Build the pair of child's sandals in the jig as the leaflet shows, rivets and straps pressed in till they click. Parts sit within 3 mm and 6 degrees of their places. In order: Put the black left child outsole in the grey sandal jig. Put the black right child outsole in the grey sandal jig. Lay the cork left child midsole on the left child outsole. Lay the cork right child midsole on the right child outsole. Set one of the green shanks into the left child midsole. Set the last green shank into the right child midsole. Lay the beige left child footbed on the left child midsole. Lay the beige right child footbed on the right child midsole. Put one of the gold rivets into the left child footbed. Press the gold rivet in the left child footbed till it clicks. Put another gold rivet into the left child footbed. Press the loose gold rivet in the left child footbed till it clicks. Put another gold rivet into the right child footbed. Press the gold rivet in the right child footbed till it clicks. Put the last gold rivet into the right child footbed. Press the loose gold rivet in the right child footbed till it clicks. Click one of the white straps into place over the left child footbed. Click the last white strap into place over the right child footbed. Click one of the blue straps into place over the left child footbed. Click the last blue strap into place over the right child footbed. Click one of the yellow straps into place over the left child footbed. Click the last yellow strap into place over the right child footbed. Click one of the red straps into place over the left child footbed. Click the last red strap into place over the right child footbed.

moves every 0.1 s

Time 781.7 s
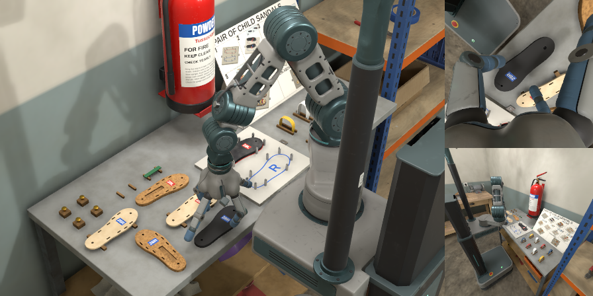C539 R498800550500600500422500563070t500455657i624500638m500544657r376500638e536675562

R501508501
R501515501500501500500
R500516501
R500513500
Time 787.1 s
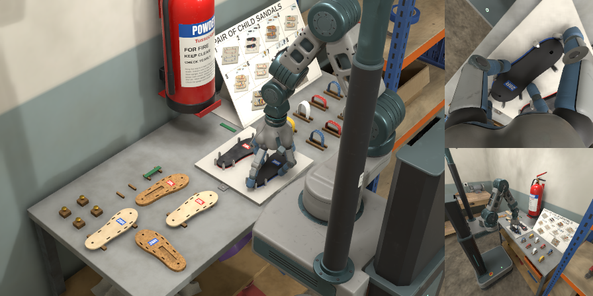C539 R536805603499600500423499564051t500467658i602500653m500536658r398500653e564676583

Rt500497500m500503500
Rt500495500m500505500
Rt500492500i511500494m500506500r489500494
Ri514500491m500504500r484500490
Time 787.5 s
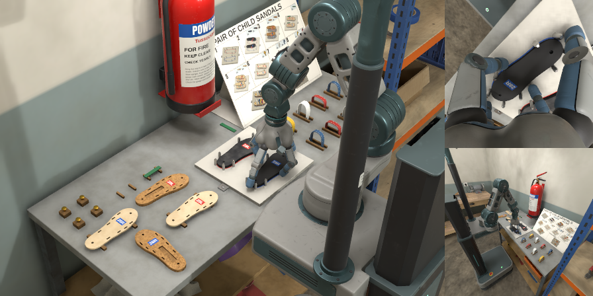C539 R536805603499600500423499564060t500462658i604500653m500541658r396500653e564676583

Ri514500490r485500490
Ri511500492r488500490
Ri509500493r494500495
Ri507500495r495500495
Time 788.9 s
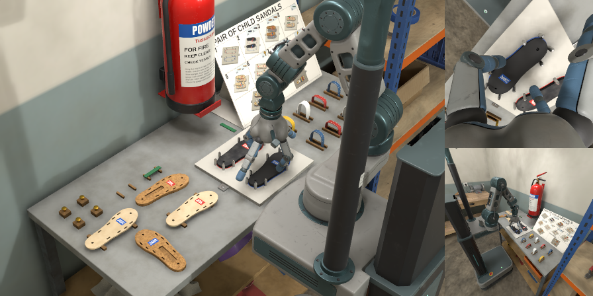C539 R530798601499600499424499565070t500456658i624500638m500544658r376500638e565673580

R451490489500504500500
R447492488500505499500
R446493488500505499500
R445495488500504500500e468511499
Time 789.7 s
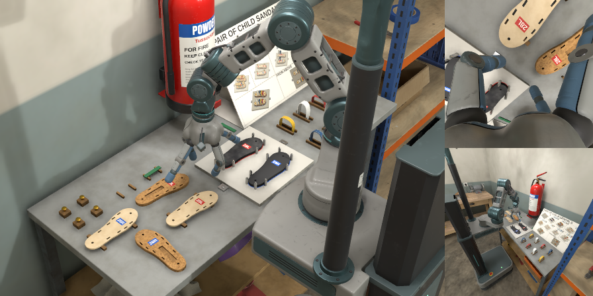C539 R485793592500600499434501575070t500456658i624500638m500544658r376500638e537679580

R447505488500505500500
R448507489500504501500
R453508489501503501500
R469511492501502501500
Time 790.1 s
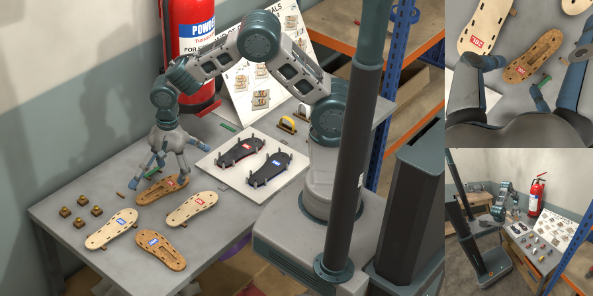C539 R463796587500600499439501579070t500456658i624500638m500544658r376500638e519687579

R485514497500501501500
R496510500
hold
hold
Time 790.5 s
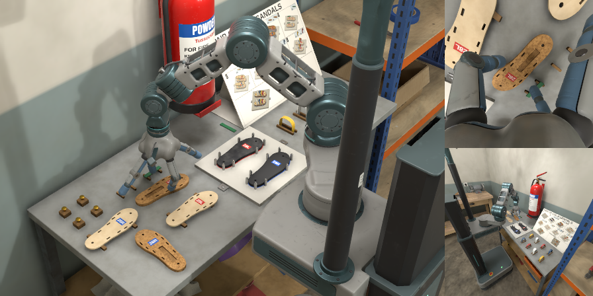C539 R458800586500600499440500580070t500456658i624500638m500544658r376500638e515690579

R501500500
R501502501
R501508501500499500500
R501514500501497500500
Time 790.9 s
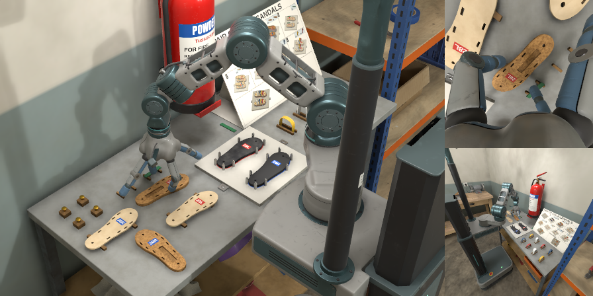C539 R459801586500600499439500579070t500456658i624500638m500544658r376500638e514690579

R501516500
R501514500500498500500
R501511501
R501510500
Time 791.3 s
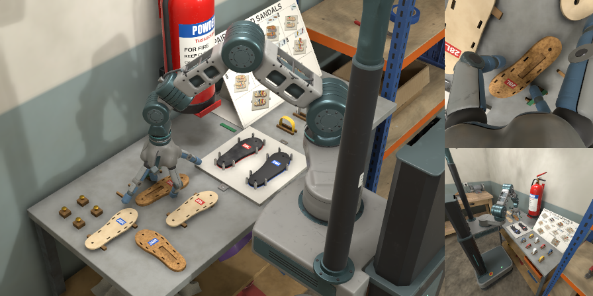C539 R459807586500600500437500577070t500456658i624500638m500544658r376500638e512693579

R500506499
hold
Rt500505500m500495500
hold
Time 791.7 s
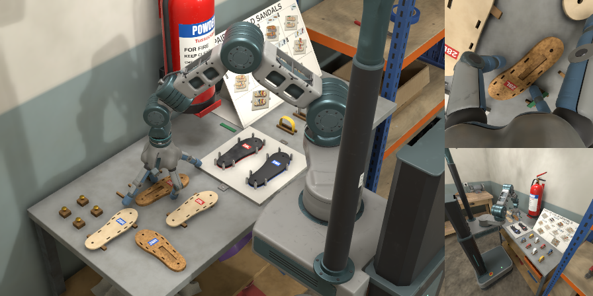C539 R459808586500600500437500577067t500457657i624500638m500543658r376500638e511694579

R500502500m500495500
Rt500505500m500495500
Rt500505500m500495500
Rt500505500m500495500
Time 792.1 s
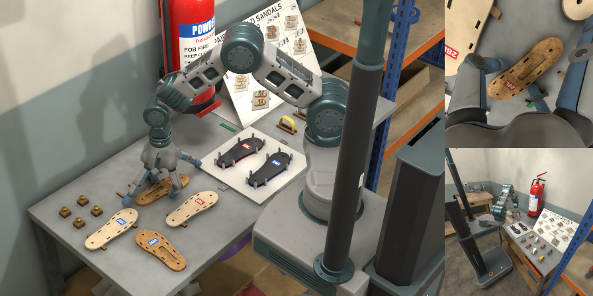C539 R459808586500600500436500577058t500463657i624500638m500539658r376500638e511694579

Rt500505500m500495500
Rt500505500m500494500
Rt500505500
Rt500501499m500498499
Rt500504498i499500501m500493497r502500502
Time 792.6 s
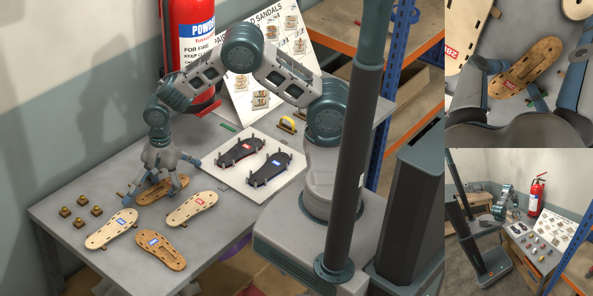C539 R459808586499600500437500577052t500466657i624500638m500537658r376500638e512694579

Rt500505498i495500504m500491497r505500504
Ri493500506r507500506
R501501500i493500506r507500505
R500500500i493500505r507500505
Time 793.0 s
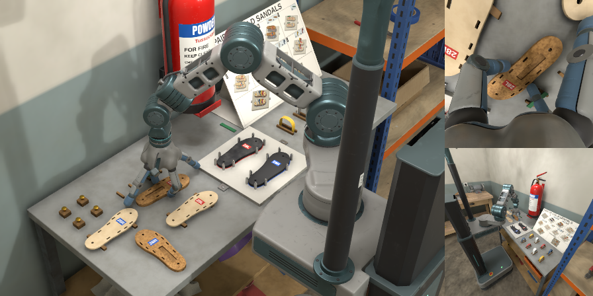C539 R459808586499600500436500577051t500466657i617500644m500536657r383500644e511694579

R500499500i493500505r507500505
R500496500i494500505
R501491500i493500505r505500503
R505486503r505500503
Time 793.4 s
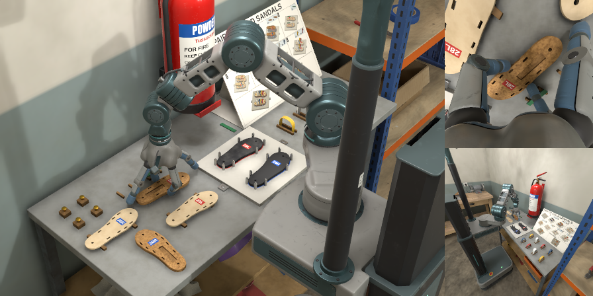C539 R459806586500600500436500577051t500466657i609500650m500536657r390500648e512693579

R512482508i499500501r504500503
R523481516500499499500i499500500r503500502
R536483524i500500499r503500502e535485509
R543486529500499500500i501500499r504500503
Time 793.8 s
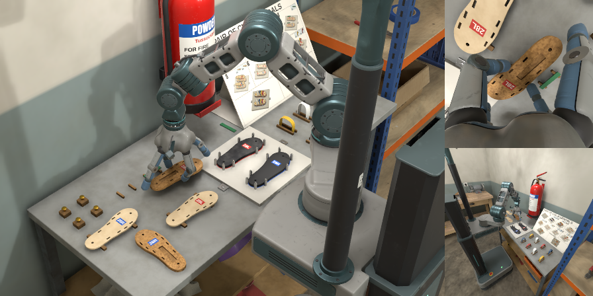C539 R471798594500600500436500577051t500466657i608500651m500536657r393500651e522687582

R546488531500498500500i497500502
R545490531i494500503r504500502
R546493531500498499500i495500503
R547495531
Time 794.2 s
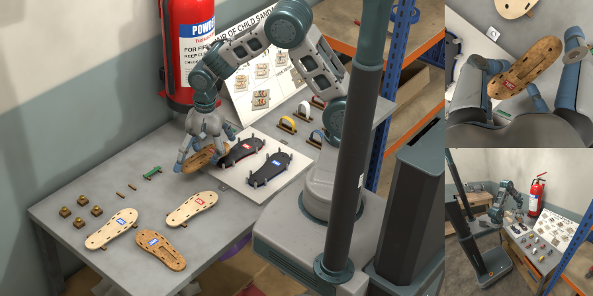C539 R491795607500600500433500574051t500466657i603500653m500536657r398500653e538681586

R546498531500498500500
R545500531501498499500
R544502530501498499500
R535504524
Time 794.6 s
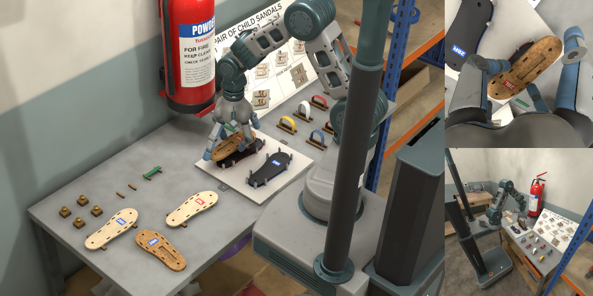C539 R508795619500600501431499573051t500466657i603500653m500536657r398500653e551678590

R522509515e510505507
R510509507e504507504
R503505502e501503501
R500501500500500500500
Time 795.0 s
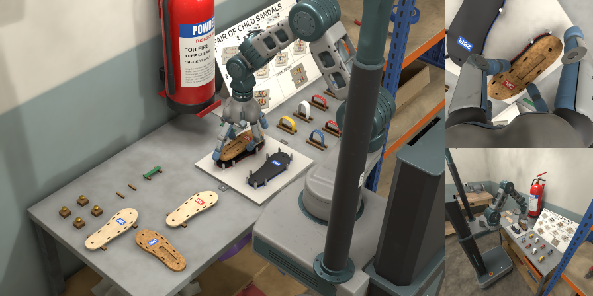C539 R515798623500600501431500572051t500466657i603500653m500536657r398500653e554680592

hold
hold
R499504501500499501500
R498510501
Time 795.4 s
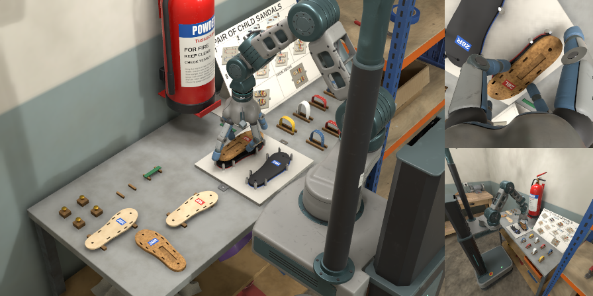C539 R514799623500600500430499572051t500466657i603500653m500536657r398500653e553680592

R499513501
R499512500t500503499i499500500m500494498
R500507500t500501500m500498500
R500502500t500499500i501500500m500501500
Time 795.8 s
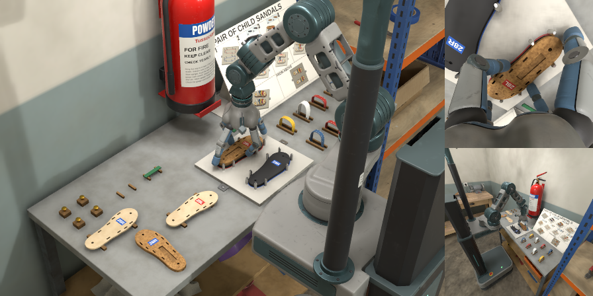C539 R514803623500600500430500572051t500466657i602500653m500536657r398500653e551683594

Rt500497500i501500500m500503500
Rt500495500m500505500
Rt500493500i510500494m500506500r490500494
Ri512500492m500504500r487500492
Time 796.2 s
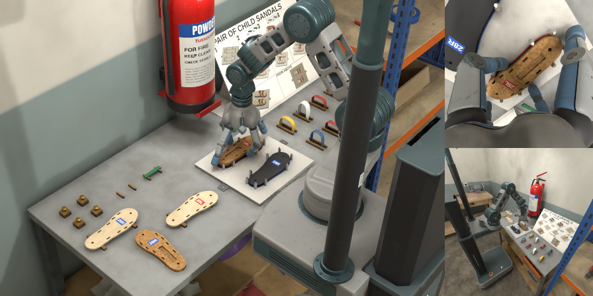C539 R514803623499600500430499572063t500460657i608500651m500542658r394500651e551683594

Ri512500492r483500489
Ri508500494r487500491
Ri506500495r490500493
Ri506500495
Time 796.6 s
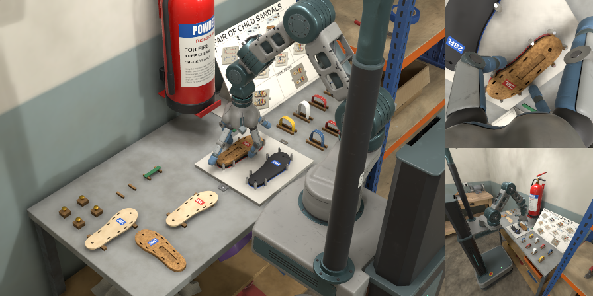C539 R514803623499600500430499572066t500458657i618500644m500543657r379500641e551683594

Ri505500495r497500497
Ri505500496
R500499500t500498500m500502500
R500491499
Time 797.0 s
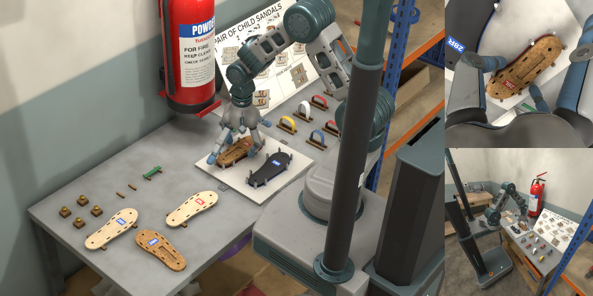C539 R514802623500600500430499572068t500457657i624500638m500543657r376500639e551683594

R498482496499499500500
R492481486500494500500
R485485475500487500500
R479489463500481500500
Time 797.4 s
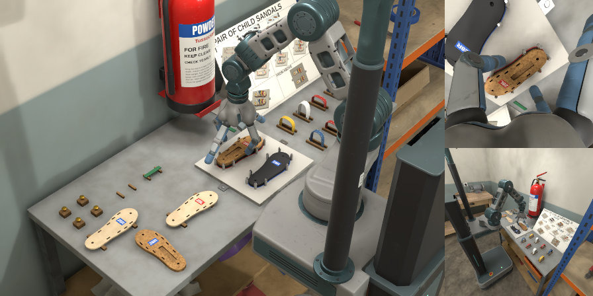C539 R510795615499600500422499562070t500456657i624500638m500544658r376500638e553679589

R474490455500478500500
R472491450500477500500
R472492449499476500500
R472494450499476500500e487500482
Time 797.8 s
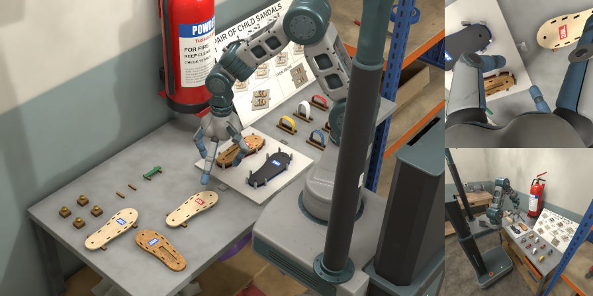C539 R498791594499600500405499531070t500456657i624500638m500544658r376500638e548675580

R472496450500476500500
R472497450500476500500
R471498450500476500500
R471500450500476500500
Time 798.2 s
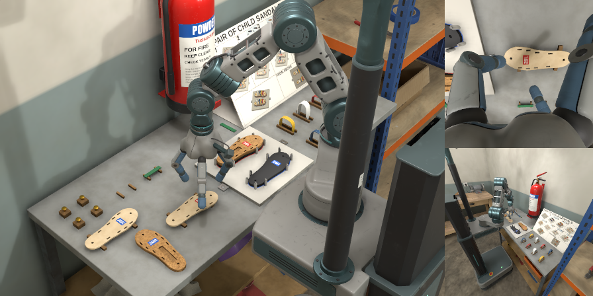C539 R487790576499600500400499500070t500456657i624500638m500544658r376500638e540676573

R472502450500477500500
R472503450499477500500
R472504450499476500500
R472506451500476500500e472513478
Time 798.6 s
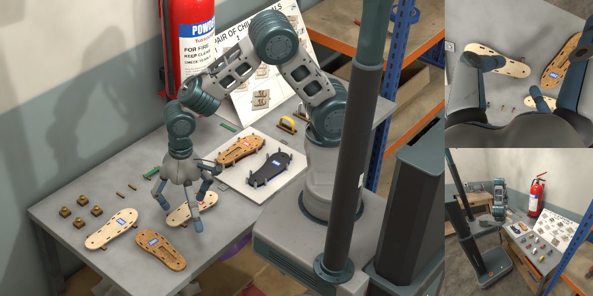C539 R474792554500600499406500465070t500456657i624500638m500544658r376500638e527679565

R472508451500476500500e473515477
R473509452500477501500
R475510456500479501500
R483513470500486501500
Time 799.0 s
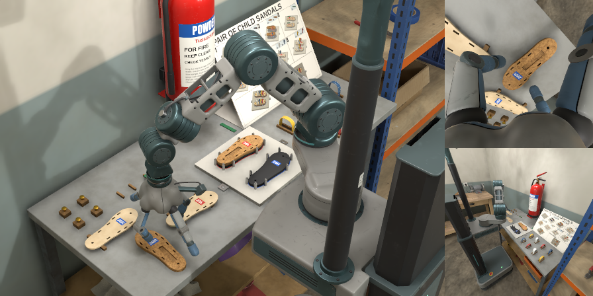C539 R461796532500600500425500433070t500456657i624500638m500544658r376500638e515685555

R492515486499494500500
R498510497
hold
R500500500500500501500
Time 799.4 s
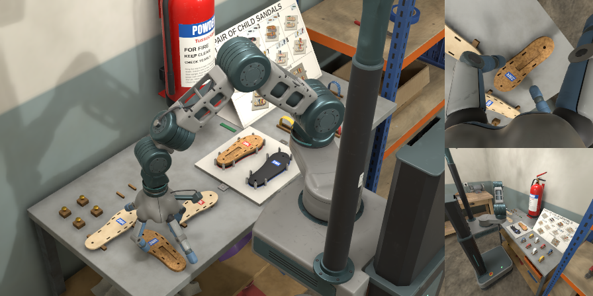C539 R460800530500600499427500431070t500456657i624500638m500544658r376500638e511688552

hold
hold
R500508501
R500515502
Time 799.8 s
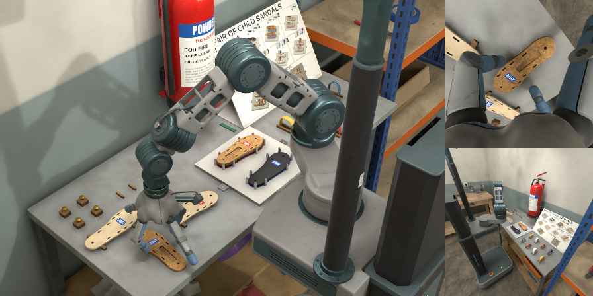C539 R460802530500600500427500431070t500456657i624500638m500544658r376500638e511688552

R500517502
R500514501
R500512501
R500510500t500505500m500495500
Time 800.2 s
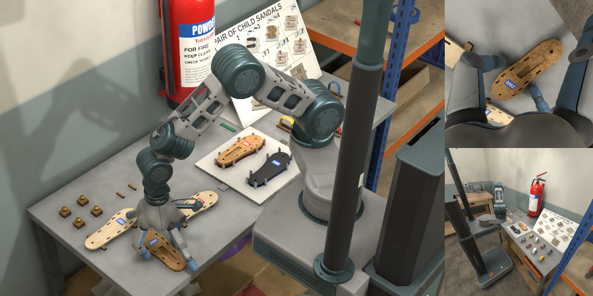C539 R460808531500600500427500431070t500456657i624500638m500544658r376500638e508692551

R500505500
Rm500495500
Rt500505500m500495500
R500501500500500500500m500495500
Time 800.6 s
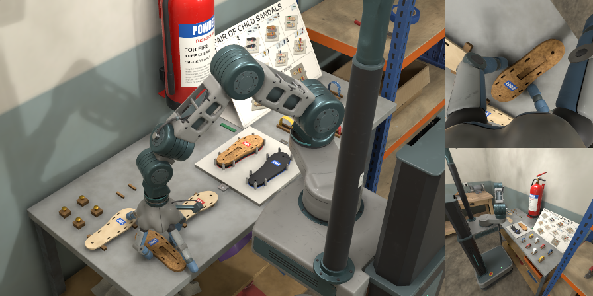C539 R460808531500600500427500431058t500461657i624500638m500538657r376500638e507692551

Rt500505500m500495500
Rt500505500m500495500
Rt500505500m500495500
Rt500501500m500498500
Rt500503499i499500501m500493498r501500501
Rt500504498i495500505m500491497r505500504
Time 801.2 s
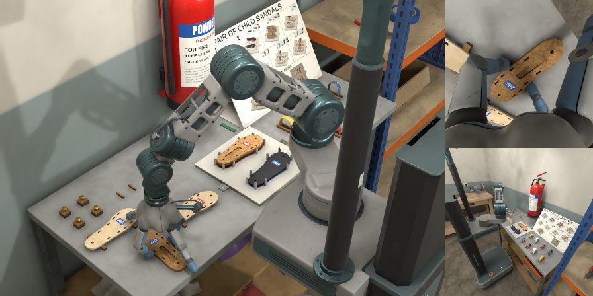C539 R460808531500600500427500431052t500464658i624500638m500535658r376500639e507692551

Rt500506498i493500506m500490497r507500506
R500500500i493500506r507500506
R500499500i493500505r507500505
R500498500i493500505r507500505
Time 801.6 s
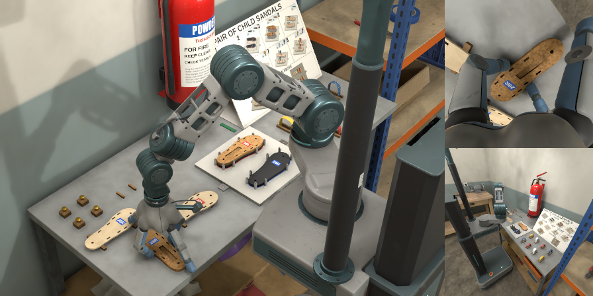C539 R460808531500600500427500431051t500465657i616500645m500534657r384500645e507692551

R500493500
R502488501i493500505r507500505
R508484507500504500500i493500504r507500505
R517482516500509500500
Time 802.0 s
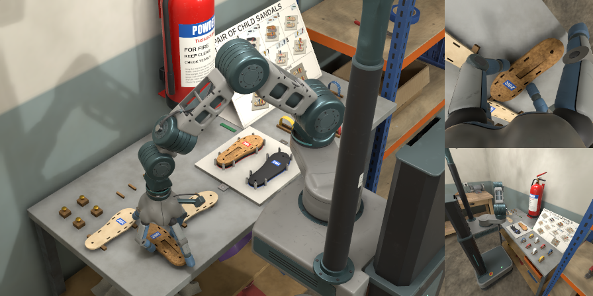C539 R462803533500600500425500434051t500465657i607500651m500534657r393500651e510689552

R527482527500515500500i497500502r502500501
R536485535500520499500i496500502r499500499e537481521
R539487538500522499500e540484521
R540488539500522500500r501500500
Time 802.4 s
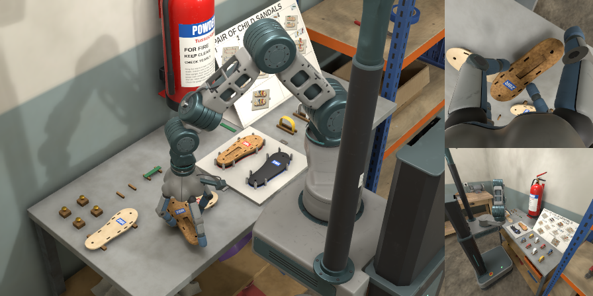C539 R476797545500600500411500455050t500465657i603500653m500534657r393500651e525681560

R540490539500522500500
R540492539500523499500r503500502
R540493539500523499500r503500502
R540494540501522499500
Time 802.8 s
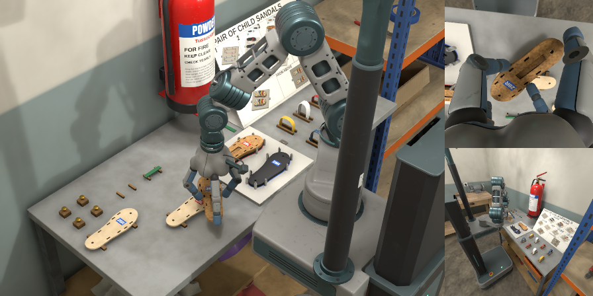C539 R495793564499600500400499492050t500465657i602500653m500534657r396500653e542675567

R540496540501522499500
R541498539500523499500
R541500539500523499500
R541501540500523499500
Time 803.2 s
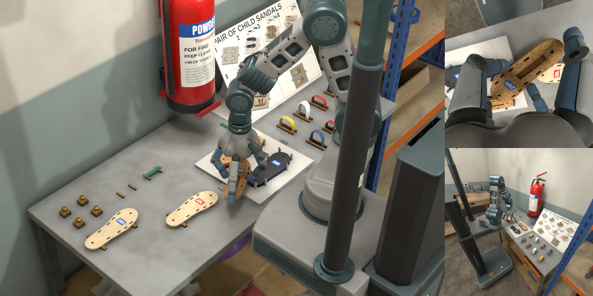C539 R511792579500600500402500522050t500465657i602500653m500534657r397500653e556671572

R540503540500523499500
R540504539501522500500e524502506
R539505538501521500500
R536505535500520500500
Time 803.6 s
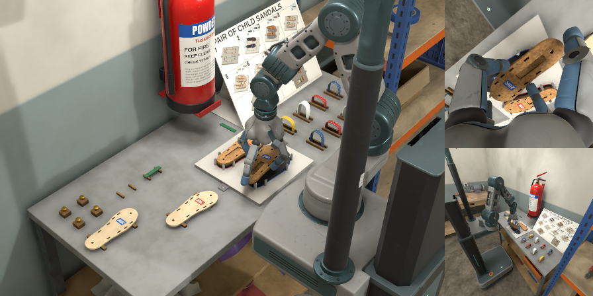C539 R531794597500600500417500556050t500465657i602500653m500534657r397500654e567671575

R525509525500515499500
R514511514501508499500
R506507505
R501502501500501500500
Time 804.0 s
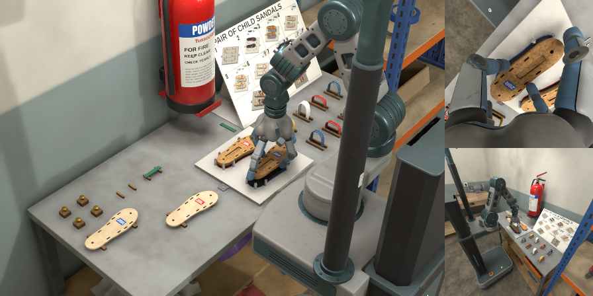C539 R536797603500600500424500564050t500465657i602500653m500534657r397500654e568672579

R500500500
hold
R499501500
R499505500501499500500
R499510500501499501500
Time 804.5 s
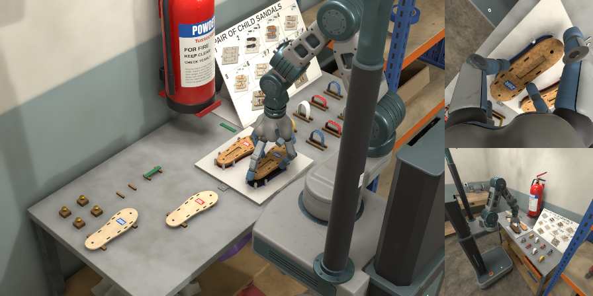C539 R536798603500600500424500564050t500465657i602500653m500534657r397500654e568673579

R499513500
R500512500t500504499m500493498
R500507500t500501500m500498500
Rt500499500m500501500
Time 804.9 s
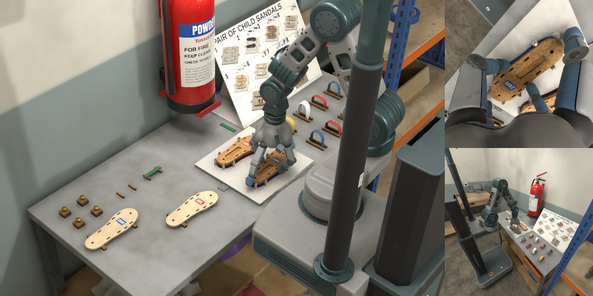C539 R536803603499600501423499564051t500465657i602500653m500535658r397500654e564675582

R500500500t500497500m500503500
Rt500495500m500505500
Rt500493500i511500494m500508499r490500493
Rt500496500i516500490m500506500r486500491
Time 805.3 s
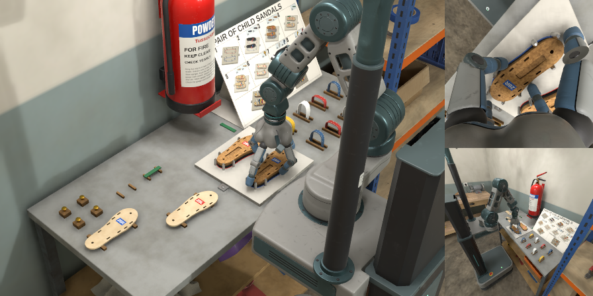C539 R536803603499600501423499564061t500460657i604500652m500540658r396500653e564675582

Ri515500490m500503500r486500490
Ri509500493r488500491
Ri506500495r491500493
Ri506500495
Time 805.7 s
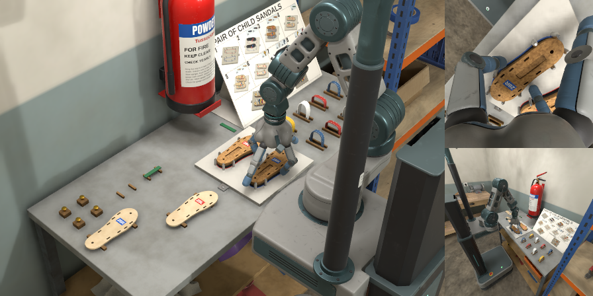C539 R536803603499600501423499564066t500458657i619500643m500543658r380500641e564675582

hold
Rr498500498
R500499500t500506500i502500498m500494500r499500499
R499491500t500512500m500487500
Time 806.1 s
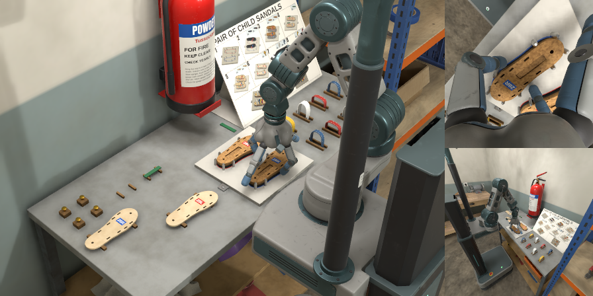C539 R536803603499600501423499564066t500458657i623500639m500543658r376500639e565675582

R497483499t500512500m500487500
R488481495t500512500m500487500
R478484491499501500500t500506500m500494500
R465488487498501501500t500509496i499500501m500486494r502500502
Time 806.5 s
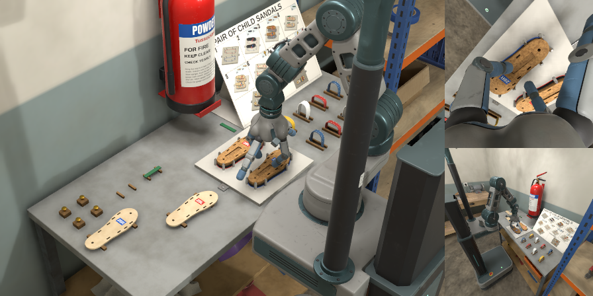C539 R531796601499600500424499565035t500473657i624500638m500527658r376500638e567672578

R455490485498501501500t500504500i500500499m500495500r500500499
R449493487498501501500t500509497i499500501m500485494r502500502
R447495492498501501500t500518491i496500504m500473484r505500504e472508504
R447497497t500502499i500500501m500496498r499500500e469513505
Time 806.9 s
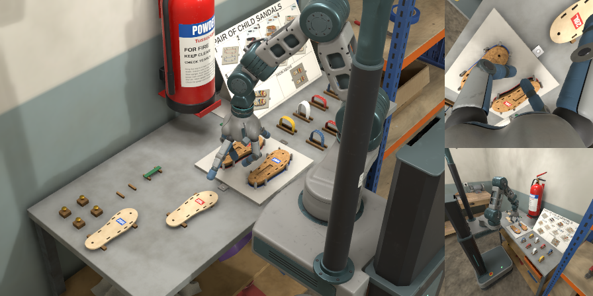C539 R510792596498600498425500566008t500485653i623500639m500511652r378500640e556674579

R447499499499501501500t500508496i497500503m500487493r503500503e466511507
R446502502499501502500t500491505i501500499m500513508r499500499e463513509
R446503504498501502500t500501500i499500501m500498501r502500502
R447503507t500491505i503500497m500516508r497500497
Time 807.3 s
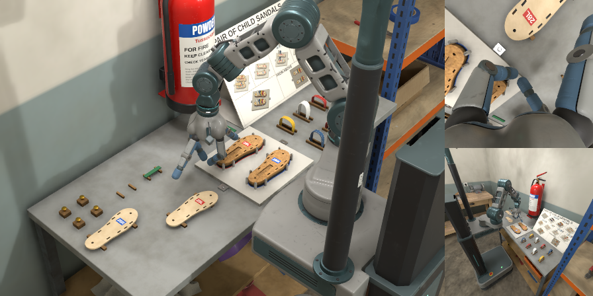C539 R487793597497600496426500567007t500484654i622500640m500510652r379500641e540680583

R447505509
R447507510499501502500m500511505
R449507511i501500499
R451506512
